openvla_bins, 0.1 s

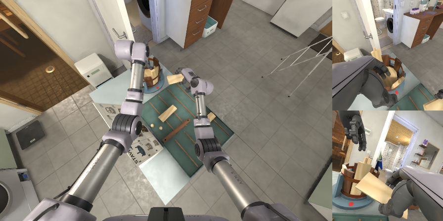R 80 -217 795, -44 1 90, -27 -96 -12, 44, tips 15 17 124, 23 76 125, 5 75 126, -12 42 57, -27 38 52. L -107 -270 707, 50 33 80, 45 69 -56, 50, tips 15 -15 124, 23 -79 125, 5 -79 125, -11 -40 66, -27 -38 59. Base. Head 0 69. Camera 856, 0 -36 -93

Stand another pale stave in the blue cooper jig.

117 112 116 133 116 140 76 128 129 128 128 128 128 128 128 128 128 129 127 128 129 127 133 125 119 117 134 103 132 128 128 128 128 128 128 128 128 128 128 128 128 128 128 128 128 128 128 128 128
